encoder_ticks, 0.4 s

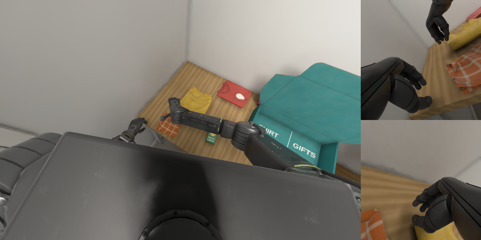R joints 41 4 -89 77 -9 -55 77, 474 131 890, 23 10 -97, 89 37 25, 13, tips 10 26 103, 21 52 108, 3 52 106, -11 52 102, -23 53 92. L joints -42 27 -2 112 -2 -5 27, 326 265 877, 42 -12 -90, -90 10 -43, 21, tips 13 -22 104, 17 -56 105, 4 -56 105, -10 -57 102, -24 -58 92. Torso joints 891. Base. Camera 110 12 1538, 40 7 -91, 18 -98 0
2515,2098,1038,2928,1948,1418,2924,13,10,26,103,21,52,108,3,52,106,-11,52,102,-23,53,92,1572,2361,2031,3323,2028,1987,2356,21,13,-22,104,17,-56,105,4,-56,105,-10,-57,102,-24,-58,92,891,0,0,2048

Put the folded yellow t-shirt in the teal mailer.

2492,2202,1059,3055,1923,1331,2964,24,12,21,104,19,58,106,3,57,106,-11,58,102,-23,59,92,1681,2412,1946,3361,2043,1848,2345,27,12,-19,104,17,-59,105,4,-59,105,-10,-60,102,-24,-61,92,891,0,0,2048
